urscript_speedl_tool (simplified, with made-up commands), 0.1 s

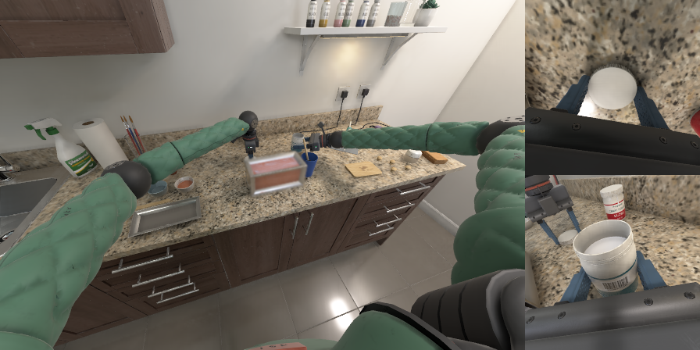R 183 493 822, -91 29 29, 30 0 95, 60. L -64 540 749, 0 100 0, -16 0 99, 66. Camera 556, 0 66 75, 100 0 0

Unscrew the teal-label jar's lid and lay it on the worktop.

right: speedl(in_tool([-0.046, 0.099, -0.101, -0.63, 0.00, 0.20]), a=5)
right: rq_move(126)
left: speedl(in_tool([0.002, 0.000, -0.004, 0.00, 0.00, 0.00]), a=5)
left: rq_move(113)
